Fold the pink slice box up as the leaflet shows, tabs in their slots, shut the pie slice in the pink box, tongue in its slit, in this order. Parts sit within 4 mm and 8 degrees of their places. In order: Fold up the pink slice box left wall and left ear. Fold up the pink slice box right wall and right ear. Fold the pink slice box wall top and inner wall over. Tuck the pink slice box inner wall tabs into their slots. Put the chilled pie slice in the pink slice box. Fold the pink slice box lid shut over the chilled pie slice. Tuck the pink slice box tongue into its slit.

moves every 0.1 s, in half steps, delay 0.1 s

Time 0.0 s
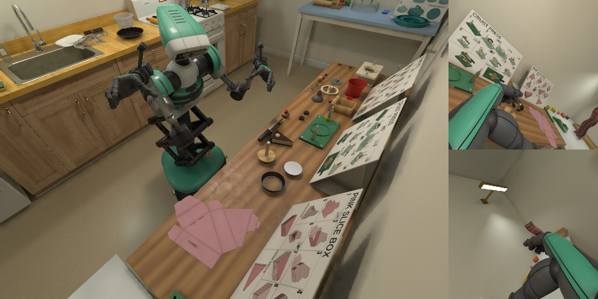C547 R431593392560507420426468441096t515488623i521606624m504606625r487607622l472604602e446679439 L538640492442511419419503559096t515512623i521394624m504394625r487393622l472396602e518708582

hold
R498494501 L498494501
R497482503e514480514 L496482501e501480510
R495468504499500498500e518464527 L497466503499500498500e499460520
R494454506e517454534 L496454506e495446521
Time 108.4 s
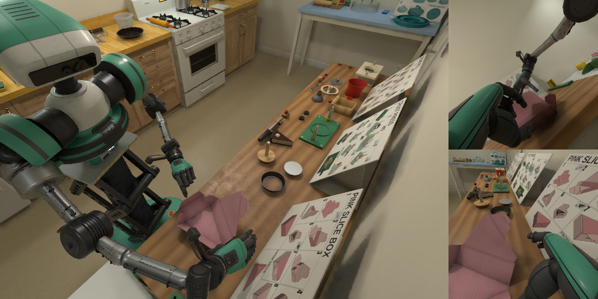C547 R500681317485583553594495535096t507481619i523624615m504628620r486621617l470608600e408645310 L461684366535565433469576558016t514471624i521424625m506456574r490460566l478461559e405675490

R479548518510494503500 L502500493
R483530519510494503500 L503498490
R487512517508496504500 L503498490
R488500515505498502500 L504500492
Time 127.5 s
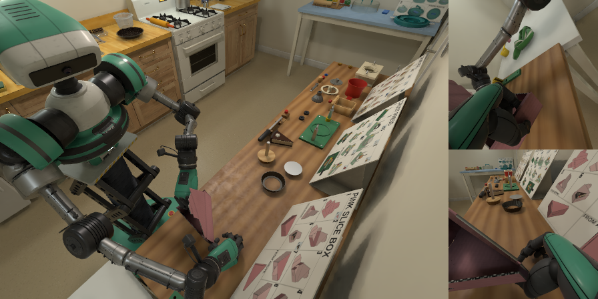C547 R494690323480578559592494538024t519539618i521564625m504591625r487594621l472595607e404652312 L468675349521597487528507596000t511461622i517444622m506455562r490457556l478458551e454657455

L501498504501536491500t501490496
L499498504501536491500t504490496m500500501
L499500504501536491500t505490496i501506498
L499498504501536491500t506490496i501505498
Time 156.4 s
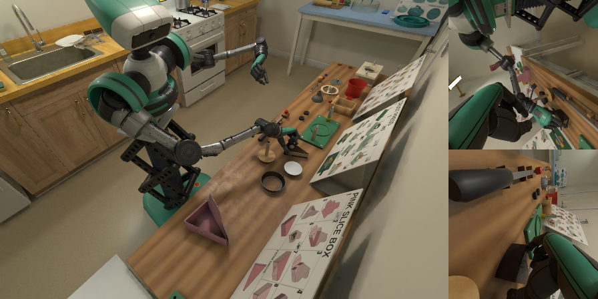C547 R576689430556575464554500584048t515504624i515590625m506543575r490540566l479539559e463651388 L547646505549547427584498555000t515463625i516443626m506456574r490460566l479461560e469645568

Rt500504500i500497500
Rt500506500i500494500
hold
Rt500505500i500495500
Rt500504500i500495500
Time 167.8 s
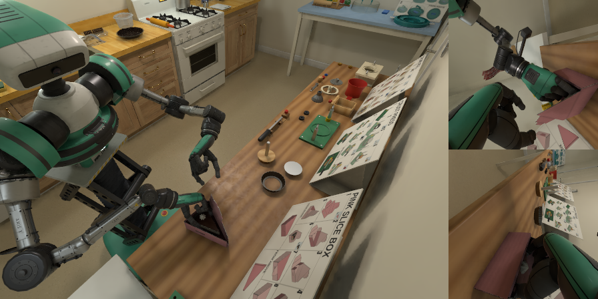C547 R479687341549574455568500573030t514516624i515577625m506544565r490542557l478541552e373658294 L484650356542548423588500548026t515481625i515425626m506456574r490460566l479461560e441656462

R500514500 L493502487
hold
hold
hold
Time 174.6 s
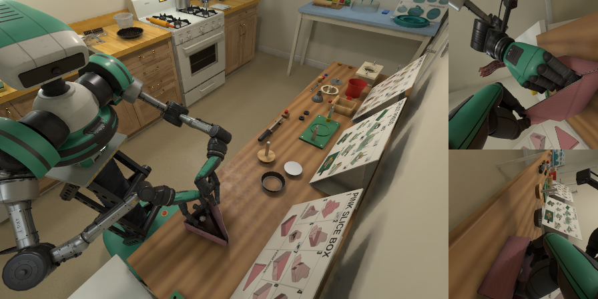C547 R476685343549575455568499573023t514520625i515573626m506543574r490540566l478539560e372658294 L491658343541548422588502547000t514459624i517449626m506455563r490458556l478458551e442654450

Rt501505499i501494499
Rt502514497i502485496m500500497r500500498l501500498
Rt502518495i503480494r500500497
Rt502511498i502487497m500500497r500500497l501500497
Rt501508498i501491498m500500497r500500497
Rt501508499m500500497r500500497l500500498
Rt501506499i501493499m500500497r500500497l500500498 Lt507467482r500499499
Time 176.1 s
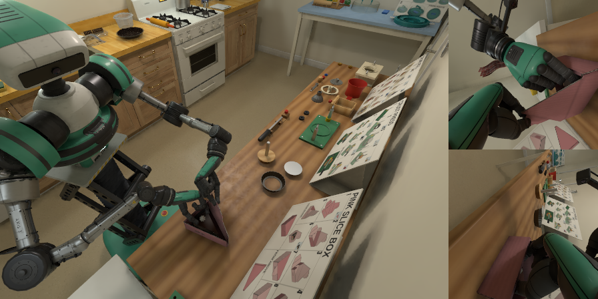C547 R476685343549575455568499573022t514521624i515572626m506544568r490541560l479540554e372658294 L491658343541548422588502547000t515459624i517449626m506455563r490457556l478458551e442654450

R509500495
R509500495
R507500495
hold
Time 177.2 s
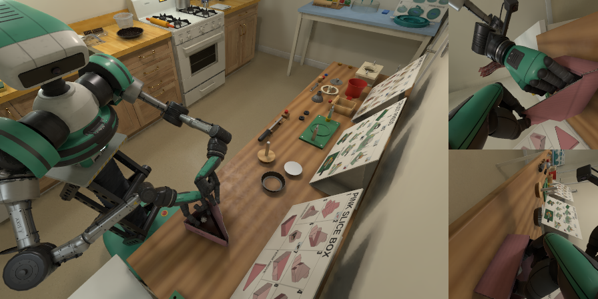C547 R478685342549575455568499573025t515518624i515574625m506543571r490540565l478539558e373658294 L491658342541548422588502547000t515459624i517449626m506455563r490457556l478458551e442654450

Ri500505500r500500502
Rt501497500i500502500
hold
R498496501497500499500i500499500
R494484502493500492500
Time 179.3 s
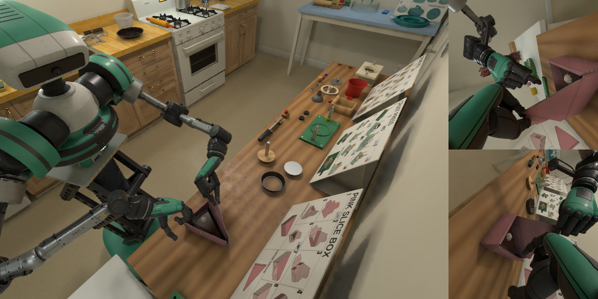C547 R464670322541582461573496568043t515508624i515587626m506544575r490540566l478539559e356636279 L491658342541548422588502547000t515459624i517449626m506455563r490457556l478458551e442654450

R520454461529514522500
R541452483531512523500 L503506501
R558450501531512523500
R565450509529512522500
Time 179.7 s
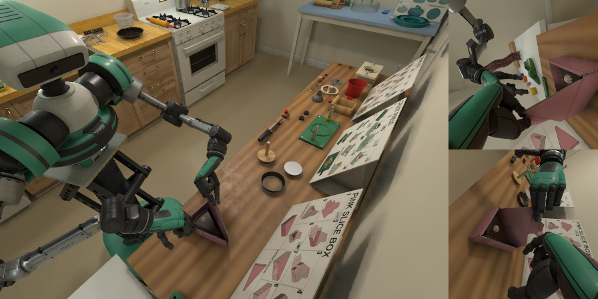C547 R469661315524595478580494560043t515507624i515587626m506544575r490540566l478539559e368638281 L491658342541548422588502547000t515459624i517449626m506455563r490457556l478458551e442654450

R565450511529512522500
R567458516529512522500
R568470524529512522500
R565492534528512520500
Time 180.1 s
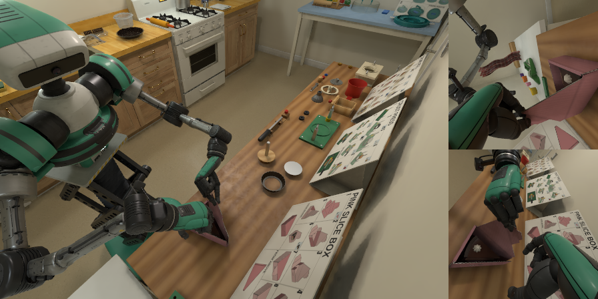C547 R483651319506600499586495552043t515507624i515587626m506544575r490540566l478539559e389638289 L491658343541548422588502547000t515459624i517449626m506455563r490457556l478458551e442654450

R557510539526512518500
R535514528517508513500
hold
hold
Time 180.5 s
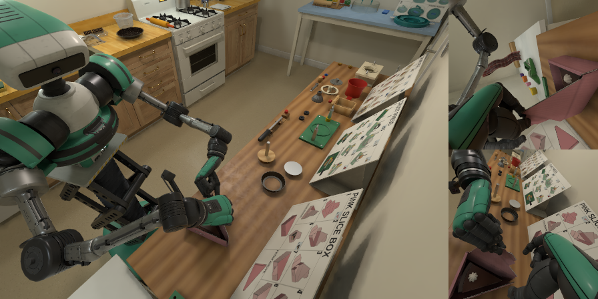C547 R492652327494599515589498545043t515507624i515587626m506544575r490540566l478539559e398638296 L491658343541548422588503547000t515459624i517449626m506455563r490457556l478458551e442654450

hold
R500502500
hold
R502502499
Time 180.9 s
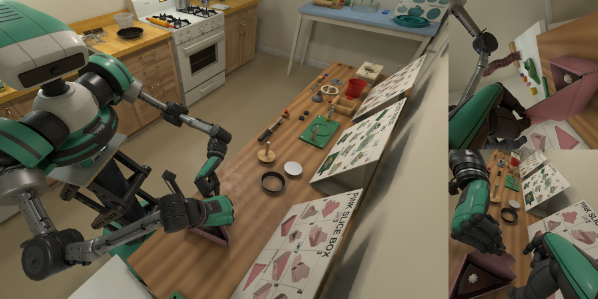C547 R492653326495599515589498545043t515507624i515587626m506544575r490540566l478539559e398638295 L491658343541548422588502547000t515459624i517449626m506455563r490457556l478458551e442654450

R502502499
hold
hold
Rt501507500
Rt503522501
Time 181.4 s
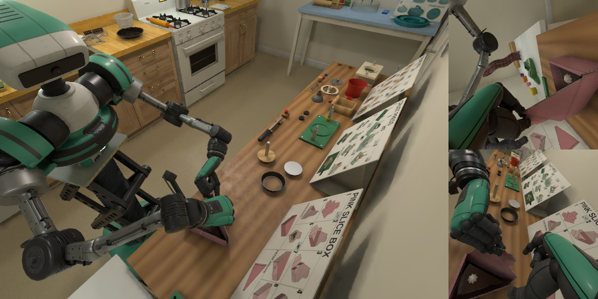C547 R492653326495599514589498545042t516509624i515587626m506544575r490540566l478539559e398638296 L491658343541548422588502547000t515459624i517449626m506455563r490457556l478458551e442654450

Rt501518502
Rt501519500
Rt501516499
Rt501511499
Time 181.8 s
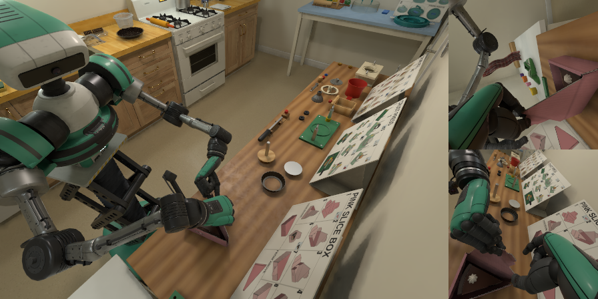C547 R492653326495599514589498545017t517533625i515587626m506544575r490540566l478539559e398638296 L491658343541548422588502547000t515459624i517449626m506455563r490457556l478458551e442654450

hold
hold
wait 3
R500498500
hold
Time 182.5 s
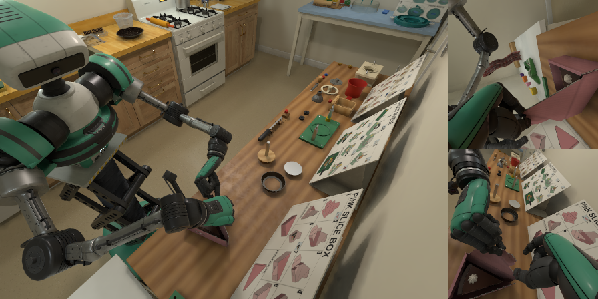C547 R492653326495599514589498545012t518538625i515587626m506544575r490540566l478539559e398638296 L491658343541548422588502547000t515459624i517449626m506455563r490457556l478458551e442654450

hold
Lt508467482i507533481
hold
R500502500
R492514507
R486524514
R482520509
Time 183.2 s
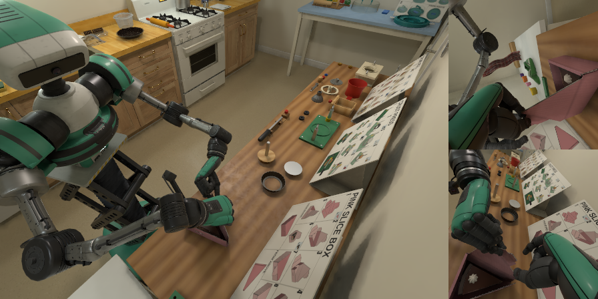C547 R491655328495599514589498545012t518539625i515587626m506544575r490540566l478539559e396640295 L491658343541548422588502547000t515459624i517449626m506455563r490457556l478458551e442654450

R483510500
R485502493
R487500492
R487500492
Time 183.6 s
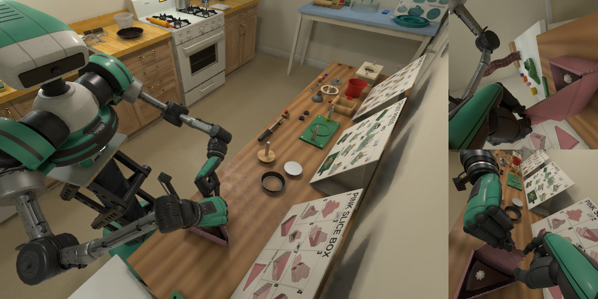C547 R487656327495599514589498545012t518539625i515588626m506544575r490540566l478539559e393641293 L491658343541548422588502547000t515459624i517449626m506455563r490457556l478458551e442654450

R485500493
R485504493503502497500
R485508493506502492500e466506482
R484510497507502489500
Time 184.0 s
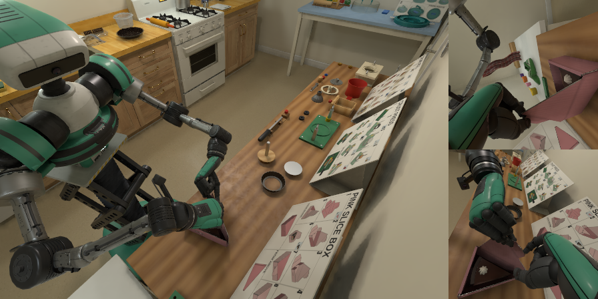C547 R484657326497599516589495544013t518539625i515590625m506544575r490540566l478539559e388642291 L491658343540548422588503547000t514459624i517449626m506455563r490457556l478458551e442654450

R485512499506502487500
R488514502506502487500
R491514503505502490500
R489508500
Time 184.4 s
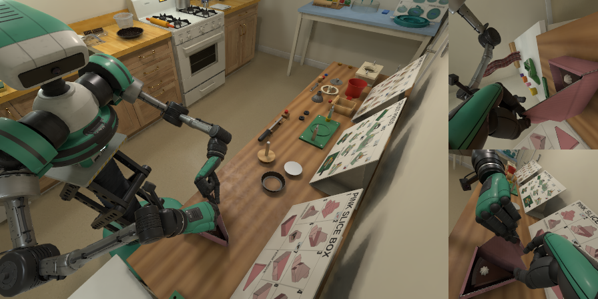C547 R482659326507598520589485543013t518539625i514589625m506544575r490540566l478539559e380645288 L491658343540548422588502547000t514459624i517449626m506455563r490457556l478458551e442654450

R487498492501500502500
R484486480498498507500
R482478473496498508500
R479472465496498508500
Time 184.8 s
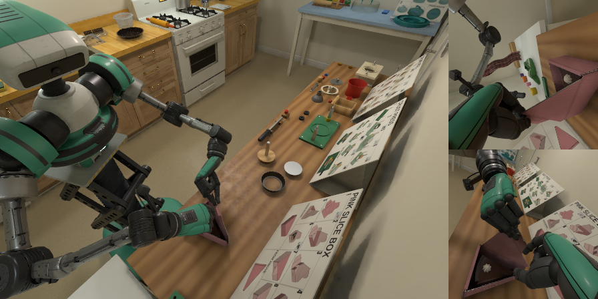C547 R478658323505598520589486543012t518539625i515587626m506544575r490540566l478539559e378643286 L491658343540548422588503547000t515459624i517449626m506455563r490457556l478458551e442654450

R479470465496498508500
R487480477
R495492491499500503500
R500500500
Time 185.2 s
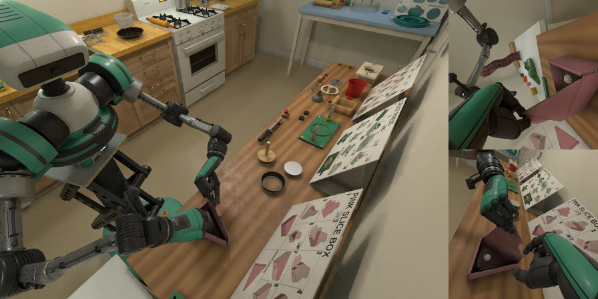C547 R475653318502598518589491544012t518539625i515587626m506544575r490540566l478539559e377640285 L491658343541548422588502547000t515459624i517449626m506455563r490457556l478458551e442654450

hold
hold
hold
R508498493492488503500 L487506494507500489500
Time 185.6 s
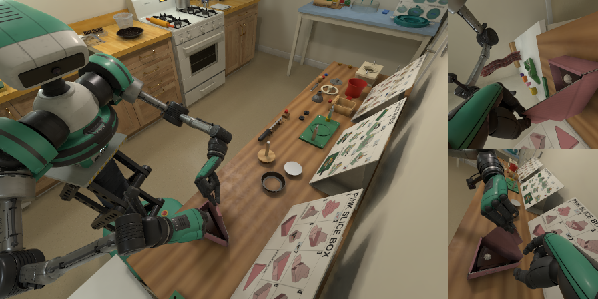C547 R475653318501598517589491544012t518539625i515587626m506544575r490540566l478539559e377640285 L491658343541548422588503547000t515459624i517449626m506455563r490457556l478458551e442654450

R513496489487476505500 L474508486513500476500
R517494488485470505500 L471510483515500471500
R517494488483470506500 L471512483517500471500
R516492486483470506500 L471514483517500471500
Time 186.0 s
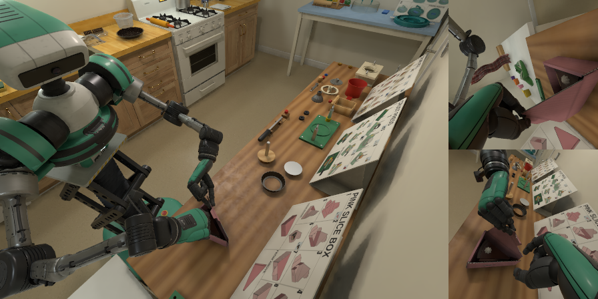C547 R477652315495600506579500561012t518539625i515587626m506544575r490540566l478539559e386637287 L485659340550547427586481546000t514459624i517449625m506455563r490457556l478458551e442654451

R514494486483470506500 L471518483517500471500
R514494486485472505500 L471520485515500471500
R516494486485472505500 L474522486515500471500
R516494486483470506500 L474524486517500471500e506492498
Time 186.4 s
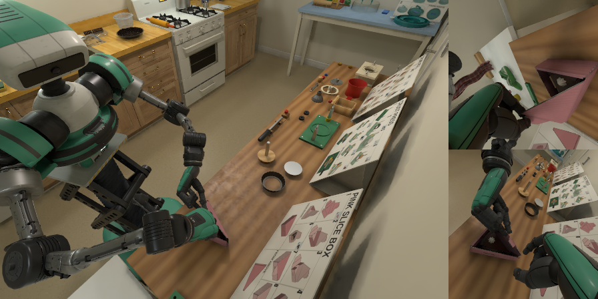C547 R480651311491599493564511576012t518539625i515587626m506544575r490540566l478539559e395632291 L479662336559543432580458543000t514459624i517449625m506455563r490457556l478458551e443653451

R514496486484470508500 L476526487517500471500
R514496486483472506500 L479528488517500471500
R515496488485474505500 L476528487516500473500
R508496493491482503500 L476526487515500471500
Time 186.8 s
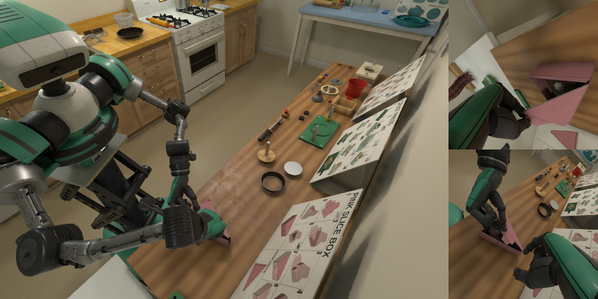C547 R483650308489597479546523586012t518539625i515587626m506544575r490540566l478539559e403626296 L475667334568538437568437536000t514459624i517449625m506455563r490457556l478458551e444652449

L479528488515500471500
L481530490515500471500
R499504504 L482530492515500471500
R499524522 L485532493515500471500
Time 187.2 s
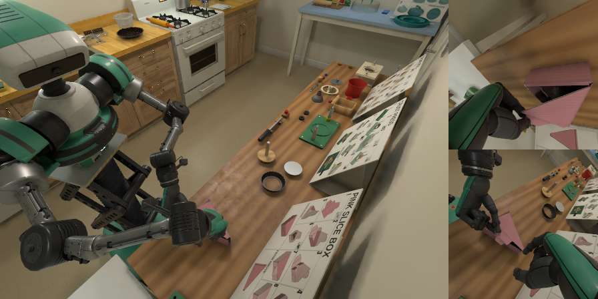C547 R483650308489597477543525587012t518539625i515587626m506544575r490540566l478539559e404626297 L472673332576529441553420528000t514459624i517449625m506455563r490457556l478458551e443652445

R498546541 L487532494514500474500
R495556553 L490532497510500481500
R494556555 L493532498505500490500t509467481
R494558553 L495534498502500495500
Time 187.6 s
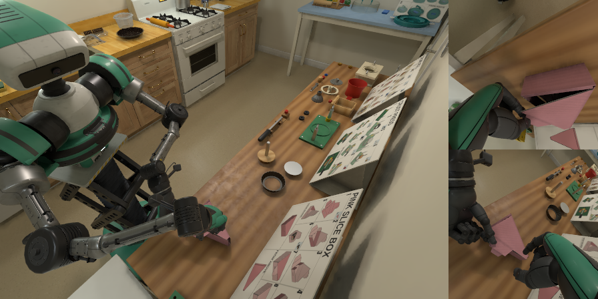C547 R483661318489597477543525587012t518539625i515587626m506544575r490540566l478539559e402633297 L470680331579522443540411521000t514459624i517449626m506455563r490457556l478458551e442653442

R493558551 L497532499
R484560544 L498518501
R475560532e473528490 L498506501
R480544516
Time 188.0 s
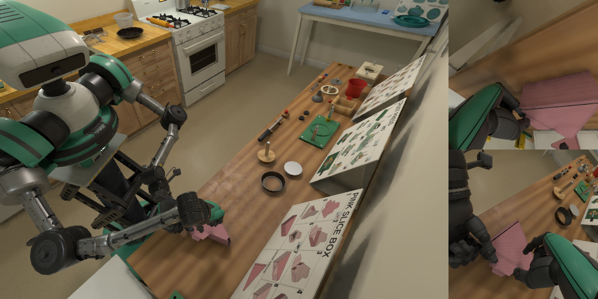C547 R480674327489597477543525587012t518539625i515587626m506544575r490540566l478539559e399640297 L469684331580522443539410521000t514458623i517449626m506455563r490457556l478458551e440655442

R491524505
R498512501
R500512500
hold
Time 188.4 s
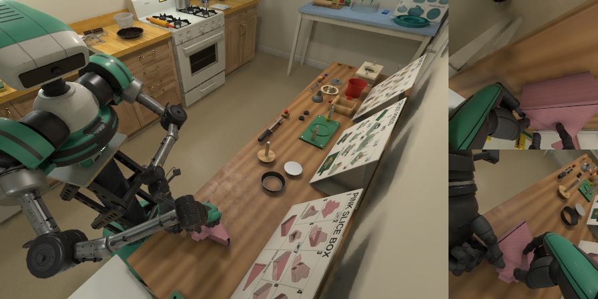C547 R479677328489597478543525587012t518539625i515586626m506544575r490540566l478539559e397641297 L469684331580522443539410521000t514458623i517449626m506455563r490457556l478458551e440655442

R499508498 Lt511468482
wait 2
Lt506483493i503518492
Lt499500500i500501500
Lt500501500i500499500
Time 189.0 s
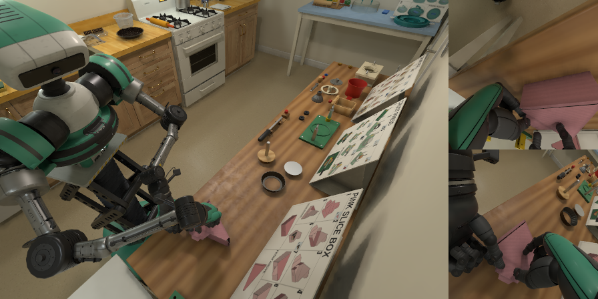C547 R479677328490597479543524587011t518539625i515586625m506544575r490540566l478539559e397641297 L469684331580522443539410521000t514459624i517448626m506455563r490457556l478458551e440655442

Lt500501500i499499500
Lt501501500i500499500
Lt501502500i500498500
Lt502509500i499490499m500501504r500501504l500501502
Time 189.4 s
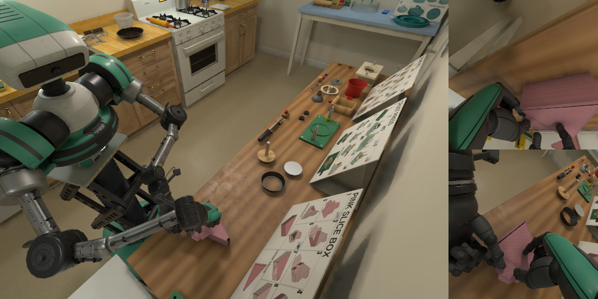C547 R479677328490597479543524587011t518539625i515586625m506544575r490540566l478539559e397641297 L469684331580522443539410521000t513462624i517446626m506455563r490457556l478458551e440655442

L502500499t501513500i498486498l501502505
Lt501509500i499490499m500501508r500502507l500501504
Li499496500
Lm500499504r500499503l500500502
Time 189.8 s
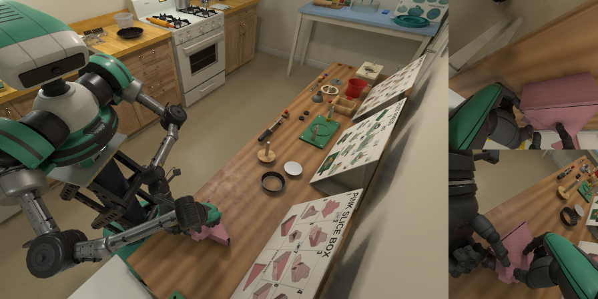C547 R479677328490597479543524587011t518539625i515586625m506544575r490540566l478539559e397641297 L469684331580522443539410521013t515473624i515433625m506457571r490459563l478460556e440655442

Lm500500502r500500502
Lm500500502r500500502
Lm500500502l500500502
Lm500500502r500501501
Lr500501501
hold
L491498505t500499500l501501501
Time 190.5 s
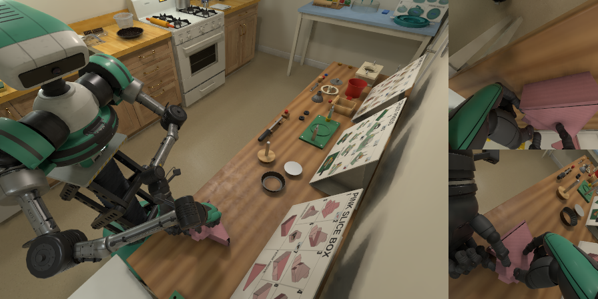C547 R479677328490597479543524587011t518539625i515586625m506544575r490540566l478539559e397641297 L469684331580522443539410521013t515473624i515434625m507457574r490460566l478460559e440655442

L478494516t501492499i501507499m500500499r500500499l501501500
L463486528t500499500i500501500m500499500r500499500l501501500
L453476536t500496499i500504499
L459470534498496507500t501485495i502514495m500500498r500500498l500499498
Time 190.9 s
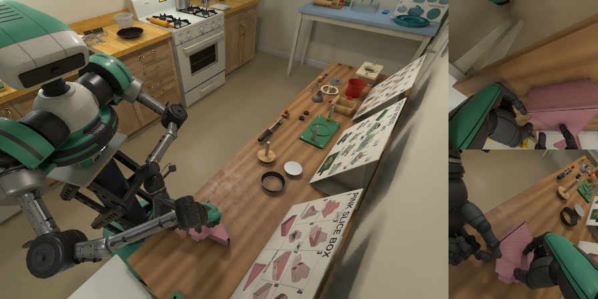C547 R479677328490597479543524587011t518539625i515586625m506544575r490540566l478539559e397641297 L462681336579522443539410521008t515469623i515437625m507456574r490459566l479461559e440656447

L476470523492492520500t500500501i500501500m499500500r500501500l500499500
L491472516489488529500t501493498i501506498m500500499r500500499l500500499
L494472513488486532500t499509503i498491503m500500502r500500501l500501502
L502476512490486531500m500500501
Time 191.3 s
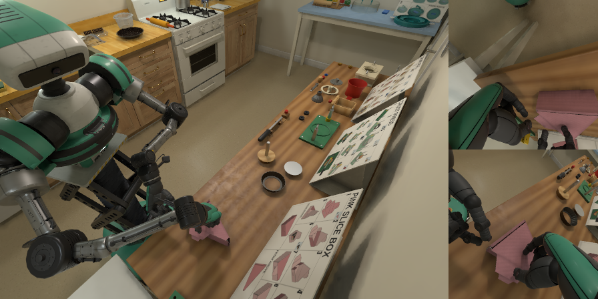C547 R479677328490597479543524587011t518539625i515586625m506544575r490540566l478539559e397641297 L458675341579532447553421530000t516463622i516443623m506456573r490460565l479461559e440657450

L517484511490486531500l500500501
L527490511488486532500i500498501
L529494511488486532500
L531494510488486532500
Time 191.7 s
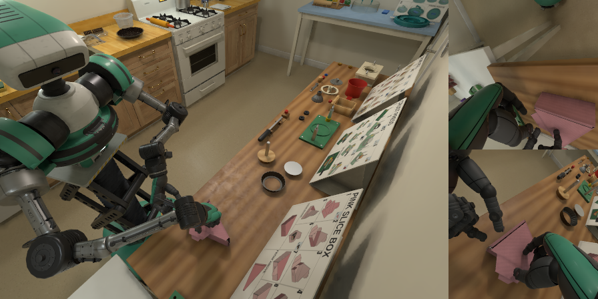C547 R479677328490597479543524587011t518539625i515586625m506544575r490540566l478539559e397641297 L462673343575546452566438543009t515470624i515437626m506456574r490460566l479461560e440658453

L531494510488486532500
L531496510487486530500
L531496510487486530500
L531496510488486532500
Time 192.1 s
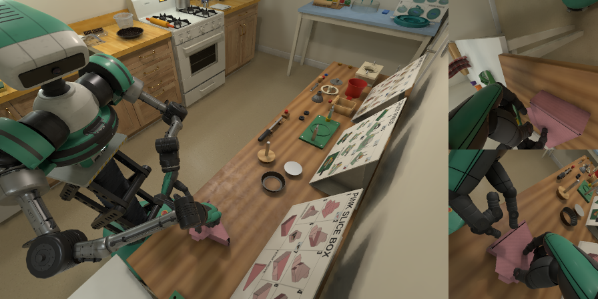C547 R479677328490597479543524587011t518539625i515586625m506544575r490540566l478539559e397641297 L468673346567558455573459555009t515470624i516437626m506456574r490460566l479461560e439659455

L531500508488486532500
L530506506488486532500
L529512503490486531500
L528516501489486529500
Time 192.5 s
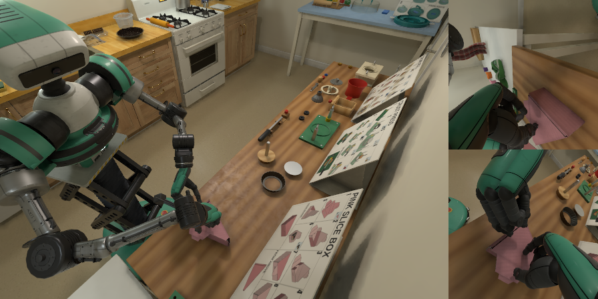C547 R479677328490597479543524587011t518539625i515586625m506544575r490540566l478539559e397641297 L474674348557570456573482566009t515470624i516437626m506456574r490460566l479461560e438660455

L526518501487488530500
L520520501490490525500
L511520500
L504520499
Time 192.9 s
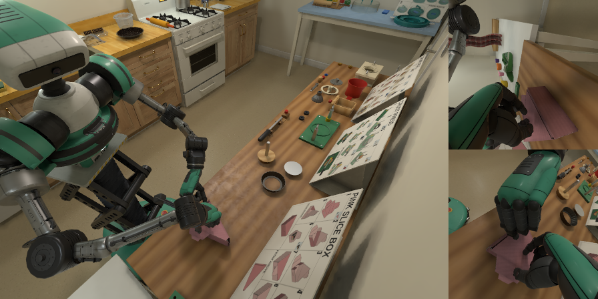C547 R479677328490597479543524587011t518539625i515586625m506544575r490540566l478539559e397641297 L478678348548575454570499571009t515470624i516437626m506456574r490460566l478461560e436662455

L500522500
L500522500
L500522500
L503524501
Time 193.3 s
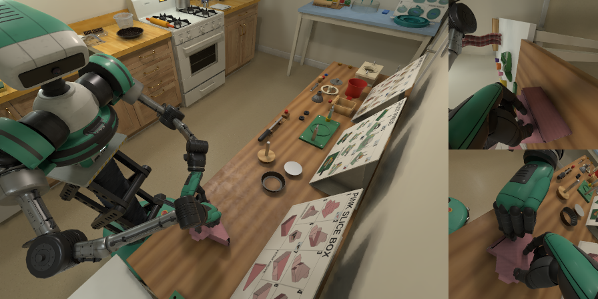C547 R478677328490597478543524587011t518539625i514586625m506544575r490540566l478539559e397641297 L477681348548574454570499571008t515470625i515437625m506456574r490460566l479461560e435663455

Li500499500
hold
hold
hold
R492502490511500496500 Li500498501
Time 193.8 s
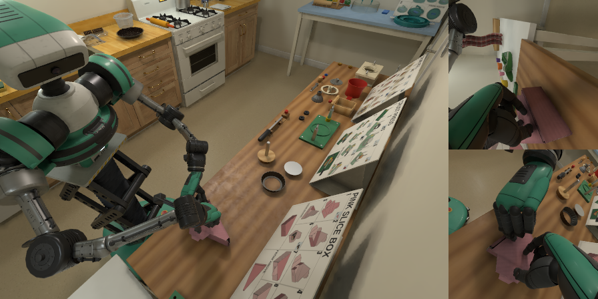C547 R478677328490597478543524587011t518539625i514586625m506544575r490540566l478539559e397641297 L477681348548574453570499571009t514470624i515437625m506456574r490460566l479461560e434663455

R485496482526500489500
R485496476533500484500 Lt502500500
R489502474533500484500
R492508473531500487500
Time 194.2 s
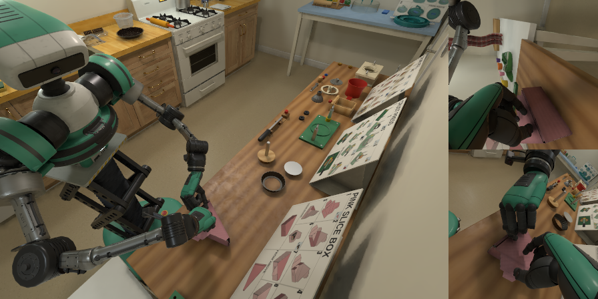C547 R475677325500600499544501590012t518539625i515587626m506544575r490540566l478539559e387645292 L477681348548574453570500571009t514470624i515438625m506456574r490460566l478461560e434663455

R493510475531500487500 Lt502499500
R494510477531500485500 Li500497501
R495512480531500485500
R496512482529500487500
